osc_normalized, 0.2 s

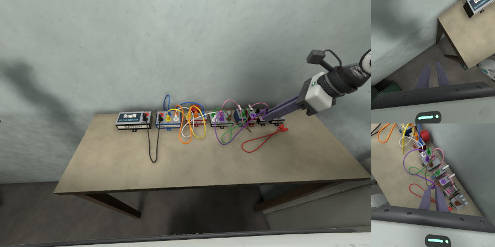R 465 -312 989, 28 33 -90, 76 -65 0, 14. L 424 547 1049, 16 -7 -99, -43 -90 0, 21. Base. Head -2 50. Camera 147 -3 1336, 65 -3 -76, -4 -100 0

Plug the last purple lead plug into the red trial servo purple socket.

[0.167, -0.004, -0.027, 0.039, -0.029, 0.067, 1.00, 0.000, 0.000, 0.000, 0.000, 0.000, 0.000, 0.67, 0.000, 0.000, 0.000, 0.000, 0.000]
